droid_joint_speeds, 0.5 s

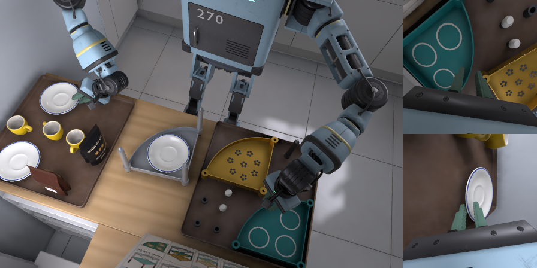R joints 91 48 -127 104 40 -95 56, 419 -444 897, 23 -76 -60, 19 -57 80, 18. L joints 82 47 -85 75 83 -74 -15, 548 345 945, 11 -9 -99, -67 -74 -1, 26. Torso joints 519. Base. Camera 912 201 1931, -46 -13 -88, -37 93 5

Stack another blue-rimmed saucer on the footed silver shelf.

[0.00, 0.00, 0.00, -0.01, 0.00, 0.01, 0.00, 0.98, 0.00, 0.00, 0.00, 0.00, 0.00, 0.00, 0.00, 0.77, 0.000, 0.000, 0.000, 0.000]
